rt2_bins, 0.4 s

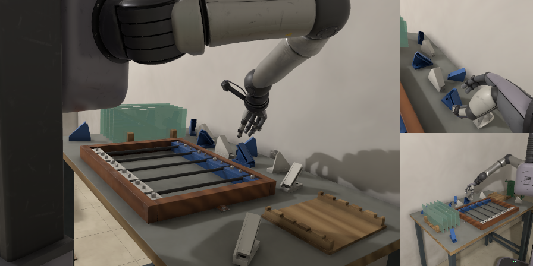R 549 -111 905, 4 37 -93, 100 -7 2, 38, tips 12 14 104, 20 65 106, 5 64 106, -8 34 55. Base. Camera -356 -530 1113, 82 52 -22, 55 -83 7

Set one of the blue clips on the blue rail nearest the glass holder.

0 135 120 121 132 131 117 137 128 128 128 128 128 128 128 128 128 128 128 128 128 128 128
